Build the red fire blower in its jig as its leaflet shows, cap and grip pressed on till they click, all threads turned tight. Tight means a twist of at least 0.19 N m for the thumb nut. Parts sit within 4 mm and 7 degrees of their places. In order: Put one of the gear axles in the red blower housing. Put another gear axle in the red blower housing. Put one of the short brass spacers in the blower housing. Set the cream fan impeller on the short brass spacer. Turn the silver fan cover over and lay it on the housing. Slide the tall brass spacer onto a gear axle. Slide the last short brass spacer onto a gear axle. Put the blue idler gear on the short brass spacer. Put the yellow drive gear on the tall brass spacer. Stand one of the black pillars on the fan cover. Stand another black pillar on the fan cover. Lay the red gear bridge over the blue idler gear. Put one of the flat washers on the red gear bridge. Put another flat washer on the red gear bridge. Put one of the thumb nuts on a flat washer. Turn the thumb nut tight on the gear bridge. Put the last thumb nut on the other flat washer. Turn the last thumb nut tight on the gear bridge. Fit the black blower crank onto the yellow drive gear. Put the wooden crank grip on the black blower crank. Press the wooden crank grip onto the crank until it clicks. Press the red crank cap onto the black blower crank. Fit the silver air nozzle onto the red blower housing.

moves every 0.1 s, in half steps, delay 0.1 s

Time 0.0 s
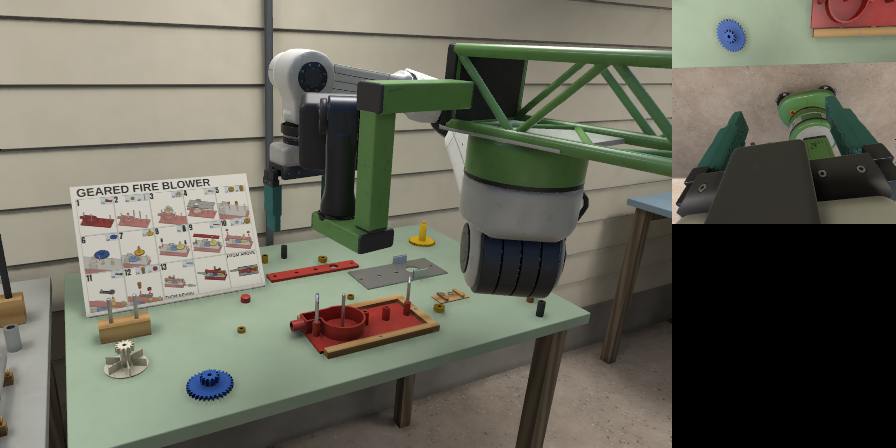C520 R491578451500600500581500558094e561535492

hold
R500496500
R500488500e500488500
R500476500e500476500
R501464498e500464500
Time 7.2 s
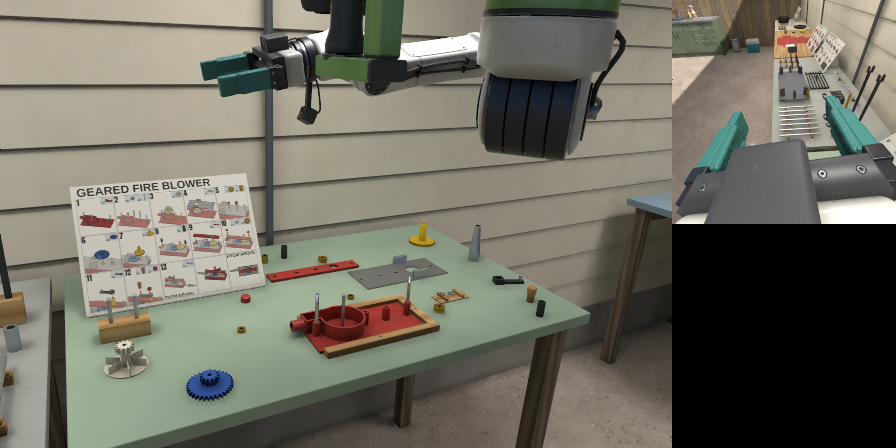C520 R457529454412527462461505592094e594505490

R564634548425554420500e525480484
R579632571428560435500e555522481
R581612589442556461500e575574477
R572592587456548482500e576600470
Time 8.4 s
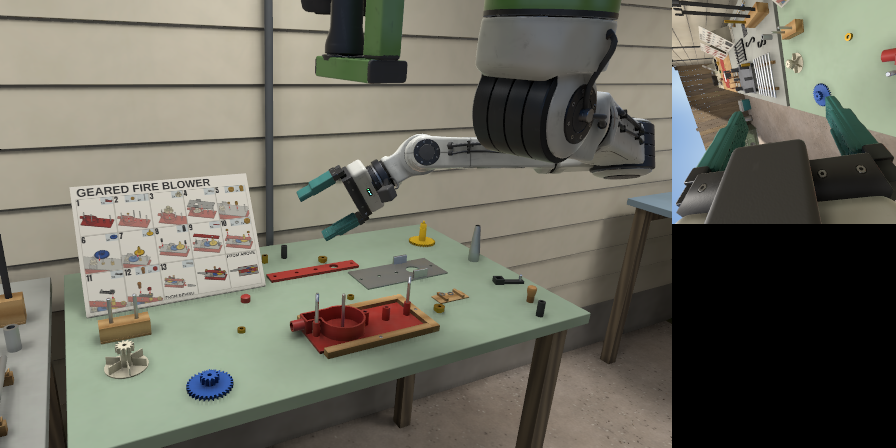C520 R496591487416552488549584522094e627551464

R601566542520494457500e523498473
R606548546527486455500e520476487
R609536545524484455500e519470492
R610528541521484456500e517472491
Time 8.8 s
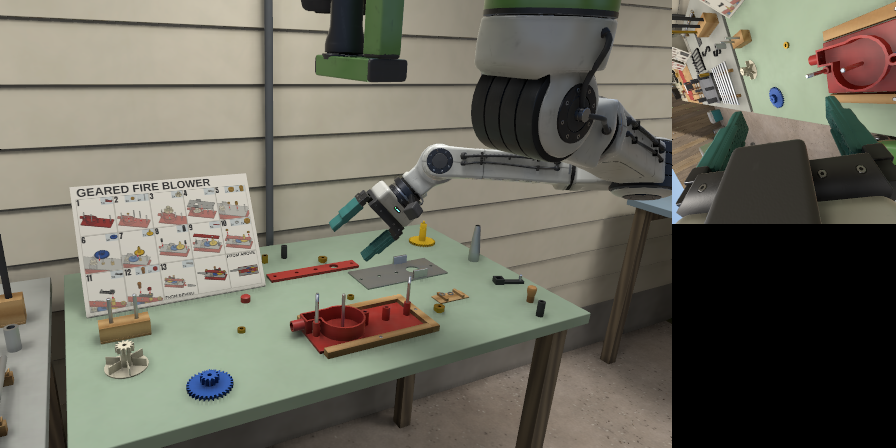C520 R517604496434574494569564534094e632549459

R608520537517486458500e514474491
R604514532515486461500e514476491
R599508528512486461500e512478494
R595502524509488464500e510480493
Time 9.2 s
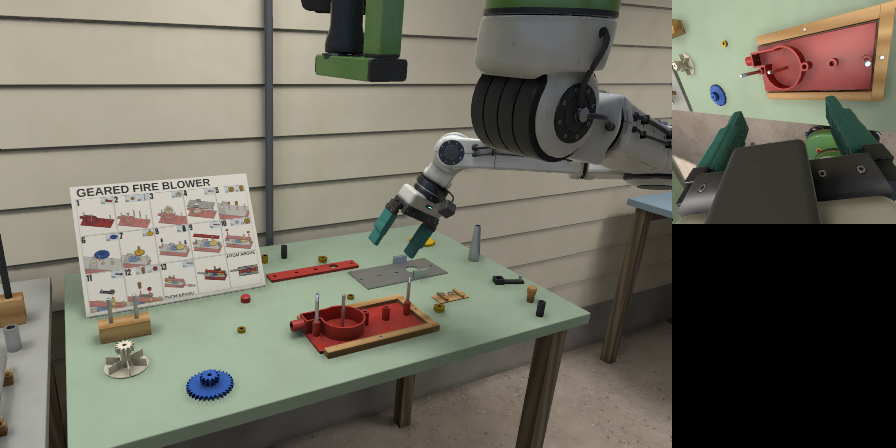C520 R540608503458591498580537548094e635545456

R589498522507490468500e510480493
R582496517505492471500e509478494
R575494514502492474500e505484496
R567490511503492477500e508484493
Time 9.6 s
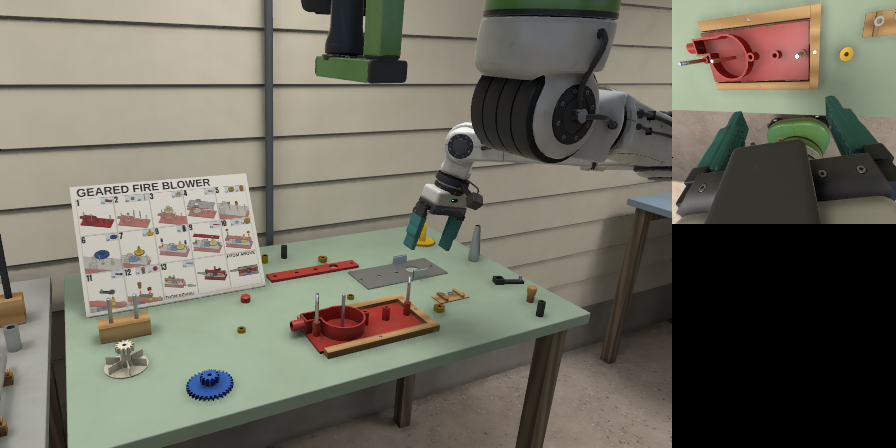C520 R558608507480598500582517554094e638541455

R560490508501494478500e506488495
R551490506499496482500e505490496
R542492504499496484500e501494498
R535492504500496487500e501494498
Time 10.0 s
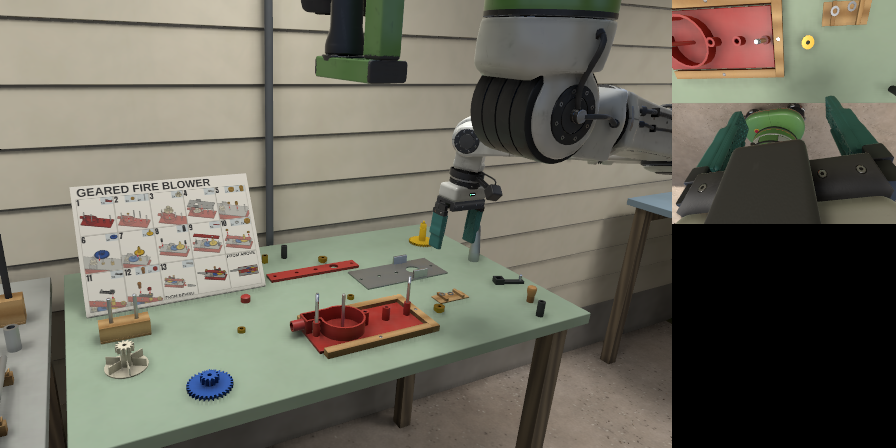C520 R570606509494600500581505558094e639539453

R526494502
R516496502499498494500
R507496500
hold
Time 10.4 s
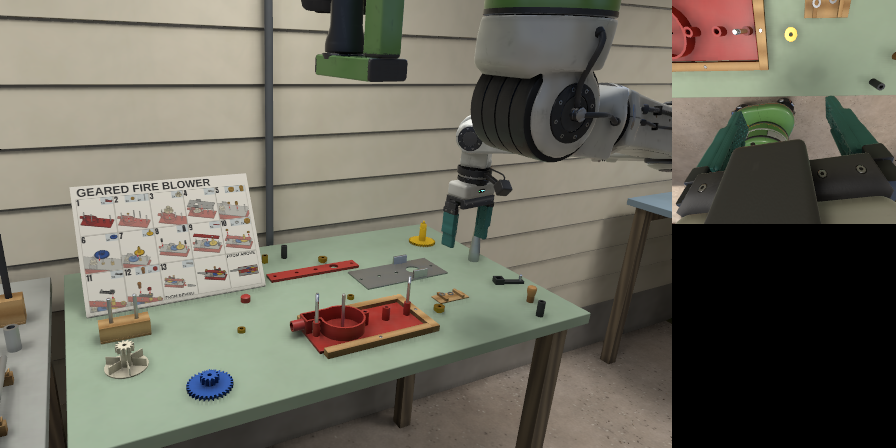C520 R575605510500600500580500560094e639537453

hold
hold
R500500500
B502504499
B505513496
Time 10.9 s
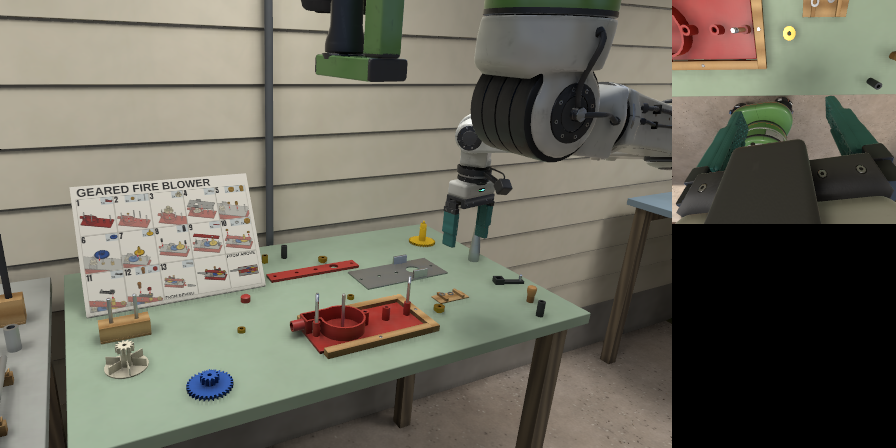C520 R575605510500600500580500560094e639537453

B509524492
B512534489
B516543487
B519550485
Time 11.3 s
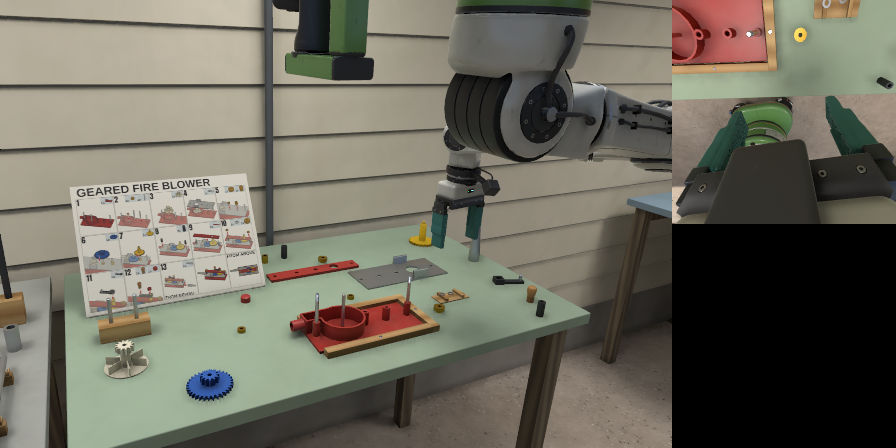C520 R566605507500600500582500557094e628537448

B521555483
B522559482
B523561481
B523560481
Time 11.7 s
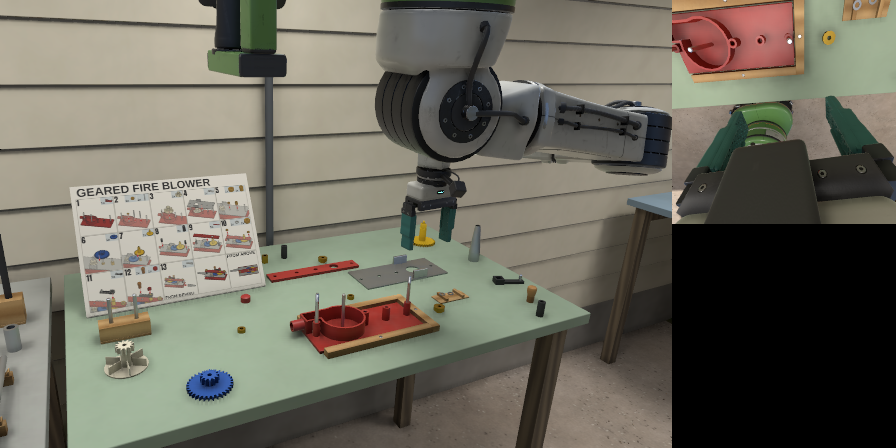C520 R546605502500600500585500552094e607537440

B522557482
B520553484
B518547486
B515539488
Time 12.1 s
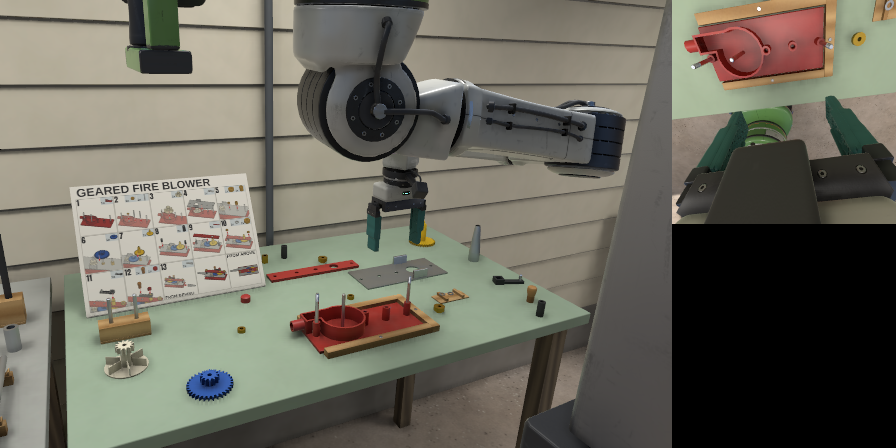C520 R532605499500600500588500548094e588537434

B511529491
B506519494
B503509497
hold
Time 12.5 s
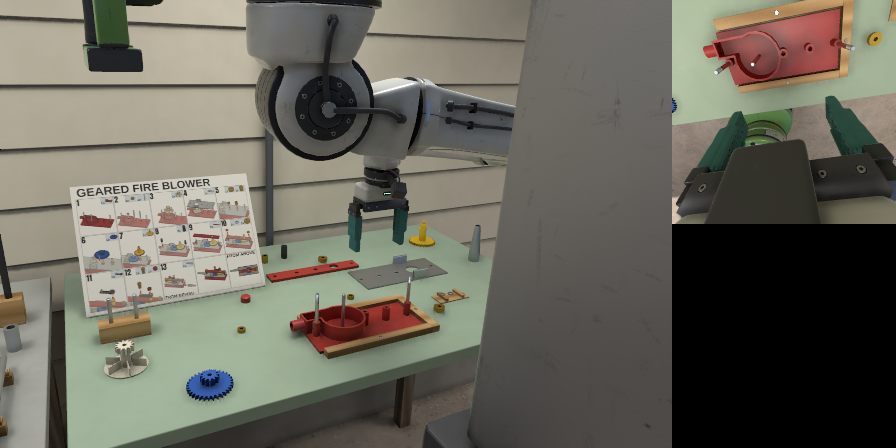C520 R526605498500600500589500546094e581537432

hold
hold
hold
hold
R477504497500500500460
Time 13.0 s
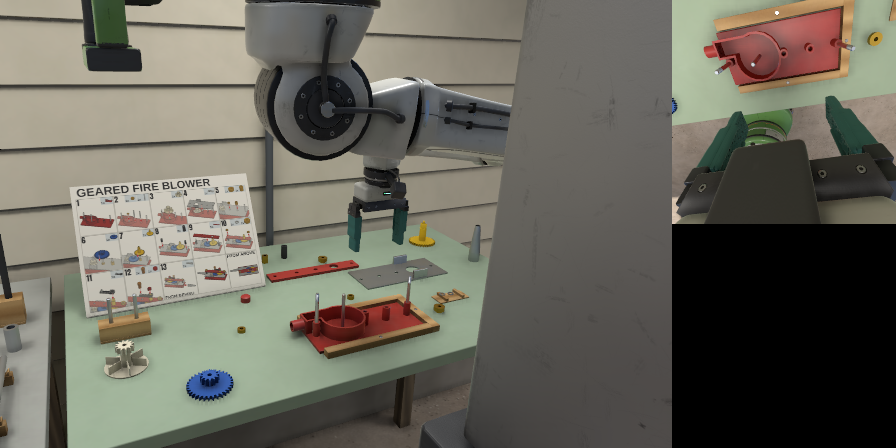C520 R526605498500600500589500546094e581537432

R448508496500500500460
R418514493500500500460
R400516492
R393518492
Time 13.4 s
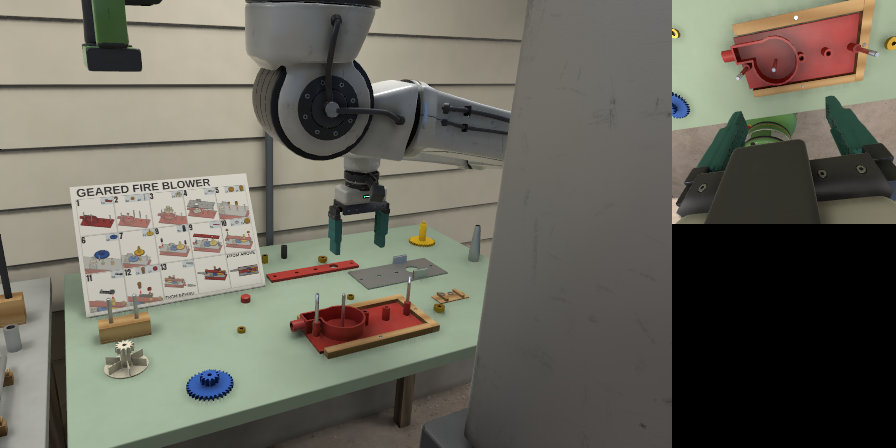C520 R511608497500600500589500546086e576542440

R392518493500500500460e451526568
R392518490500500500460e445524569
R392518490500500500460e439528567
R392518490500500500467e433530565
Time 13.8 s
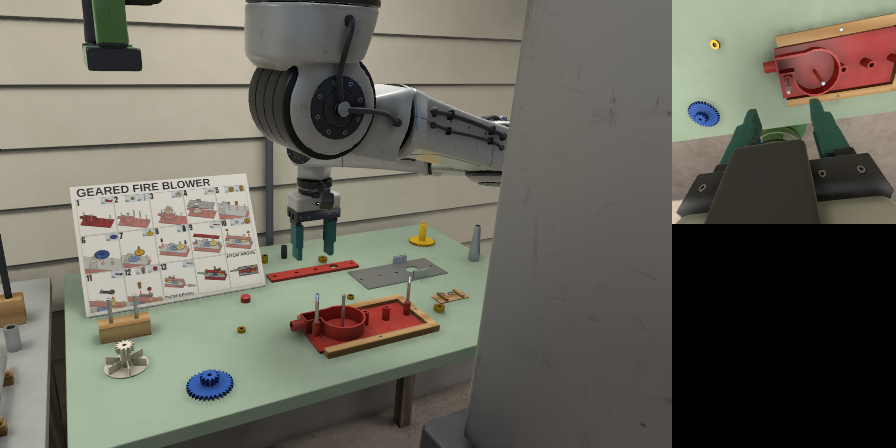C520 R489612495500600500589500546050e564548455

R390518492e429526564
R390518492
R393518492
R393518492
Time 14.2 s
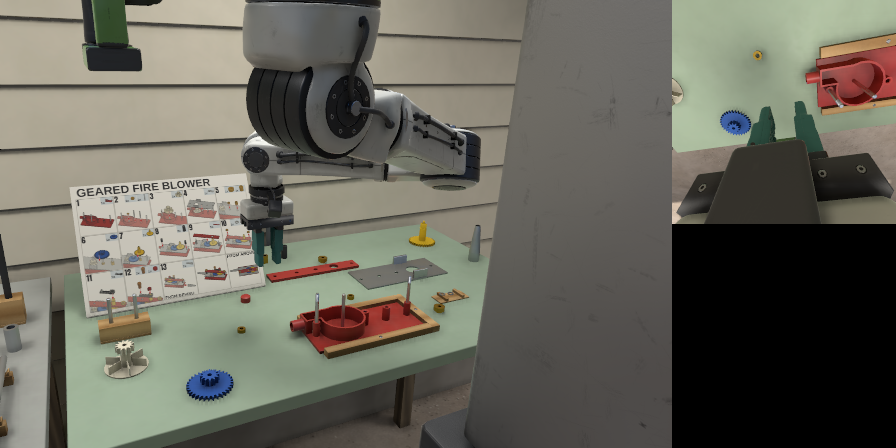C520 R463616493501600500589500546026e547553468

R392518490
R392518490e407518543
R393518492e405514539
R392516493502500501500e403514532
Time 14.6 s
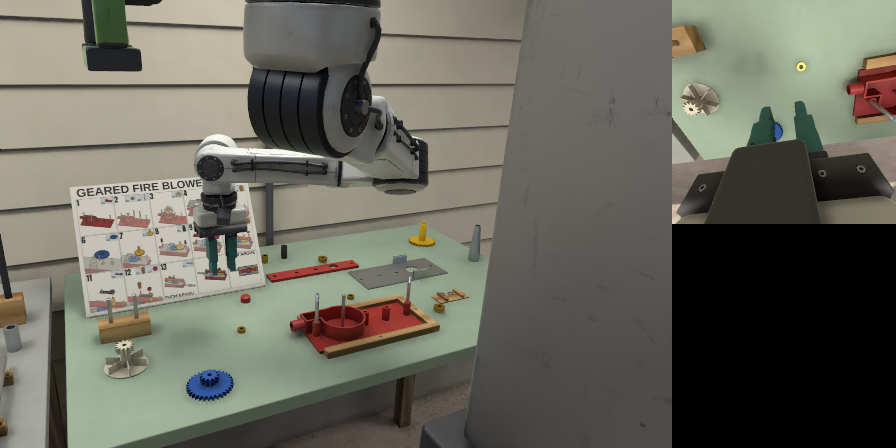C520 R443620491501600499589500546026e527558477

R390516492e399516524
R392518490e398512518
R393518492e398510512
R393518492e397508507
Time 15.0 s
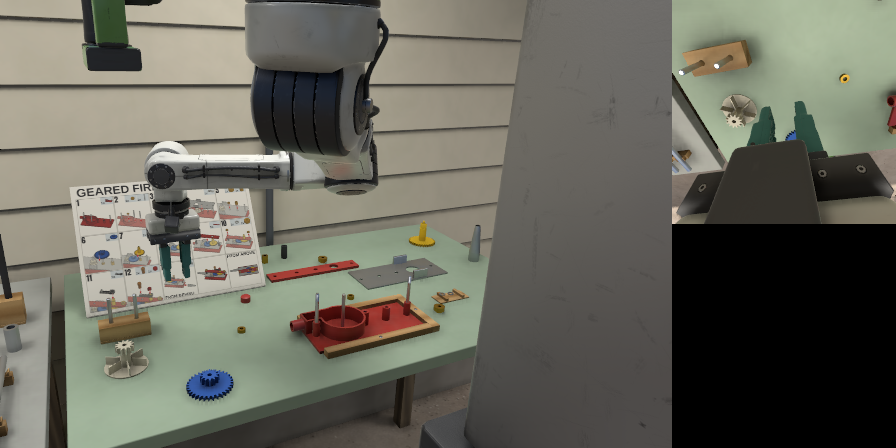C520 R420623489501600500589499546026e505560481

R392516490e396504501
R392518490e395502496
R398520492e399500491
R422526493
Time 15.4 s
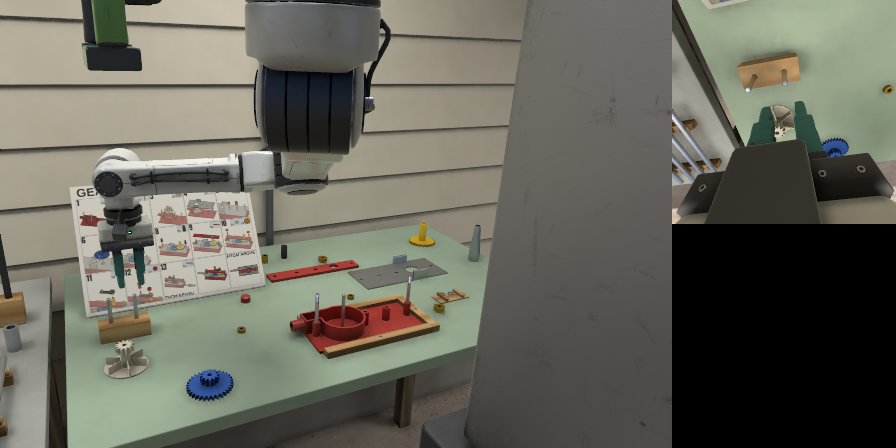C520 R395628487501600500589499546026e482561480

R450526497
R477518500
hold
hold
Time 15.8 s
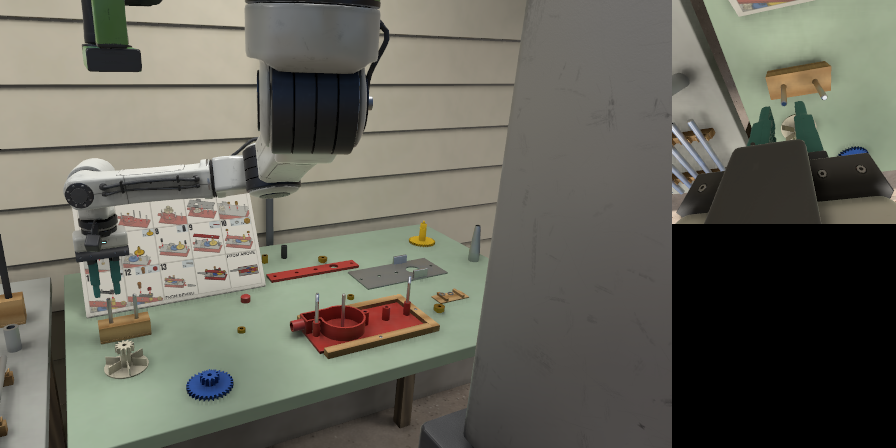C520 R391631487500600500589500546026e475562478

hold
hold
R498516503
R497532508
R498542506
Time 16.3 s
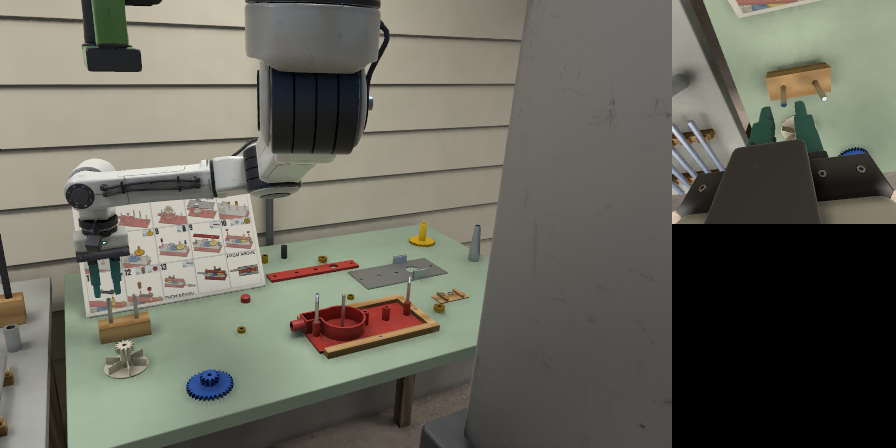C520 R391634487500600500589500546026e475563477

R499540502
R500528500
R501516498
R500506500
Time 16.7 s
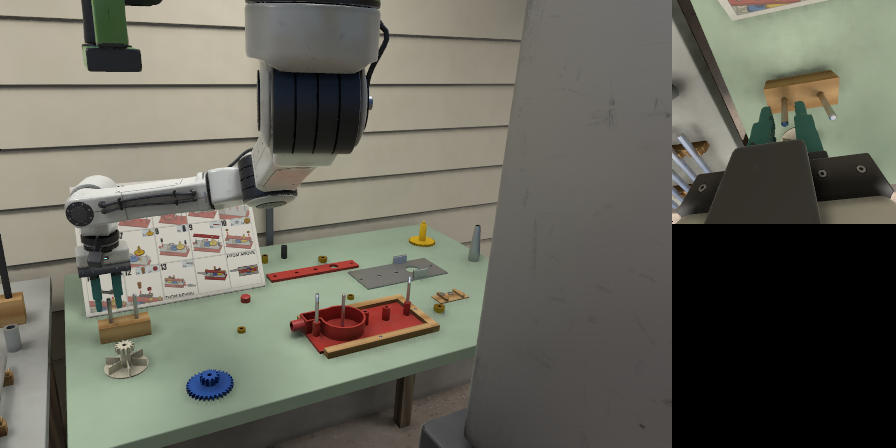C520 R390641488500600500589500546026e474566476

R500502500
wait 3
R500498500500500500474
hold
hold
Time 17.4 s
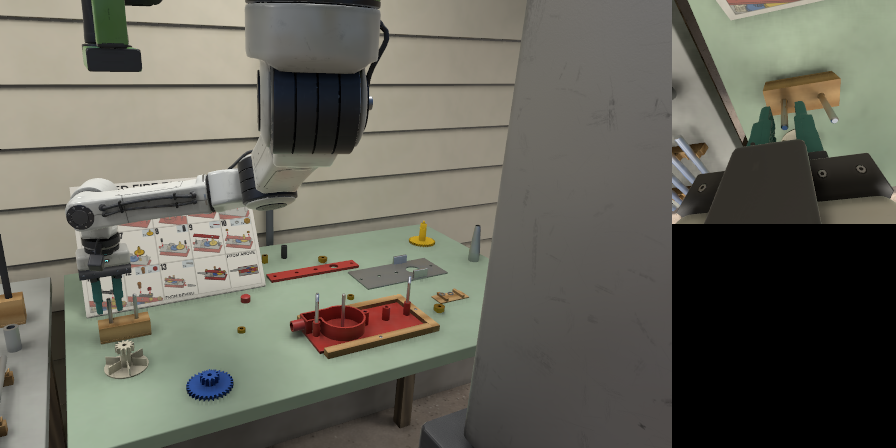C520 R390641488500600500589500546026e474567475

hold
hold
hold
hold
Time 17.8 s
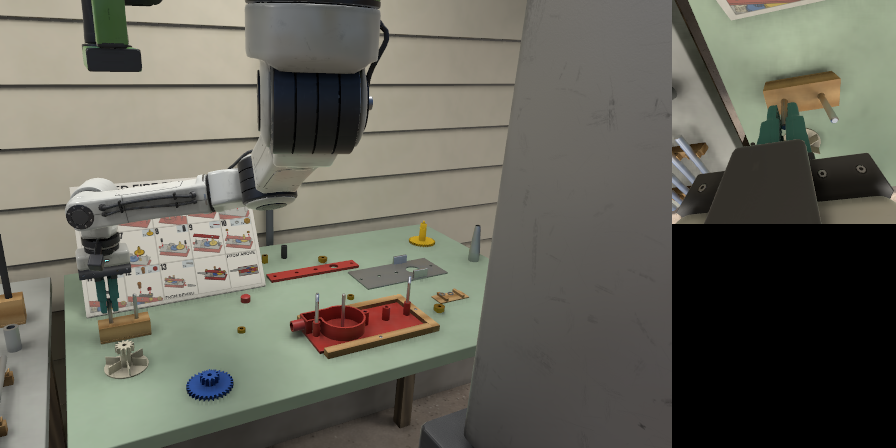C520 R390641488500600500589500546007e474566475

hold
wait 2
R500484500e505488506
R501466498e509480512
R504442501e512472517
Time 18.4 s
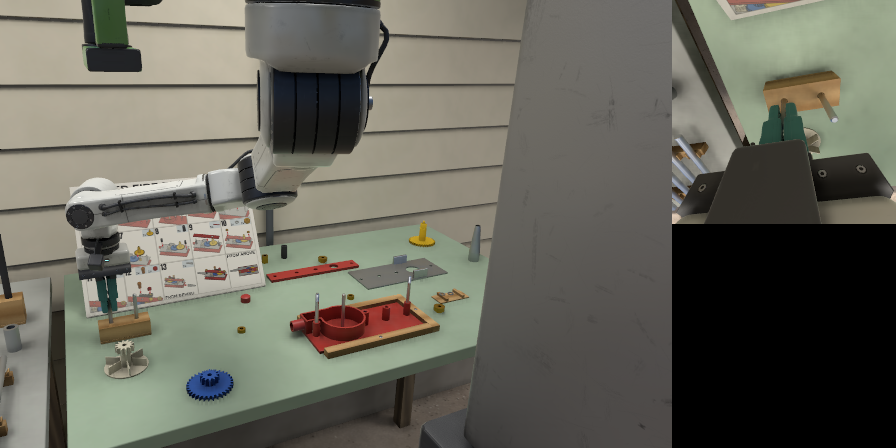C520 R390638488500600500589500546006e474564477

R512428501e523470520
R544428506e550474523
R578442509500500500500e581482522
R600464514e602492515
